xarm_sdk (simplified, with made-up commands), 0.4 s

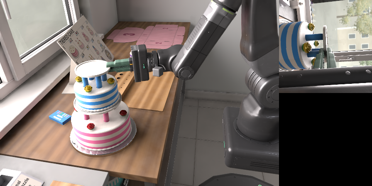R 559 75 271, 95 31 -4, 4 1 100, 6. Base. Camera 282 734 612, 23 -81 -53, -97 -24 -6
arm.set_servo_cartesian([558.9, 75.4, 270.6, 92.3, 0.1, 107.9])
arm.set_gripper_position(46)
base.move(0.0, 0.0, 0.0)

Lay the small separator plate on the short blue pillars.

arm.set_servo_cartesian([558.8, 75.4, 270.8, 92.2, 0.1, 107.9])
arm.set_gripper_position(162)
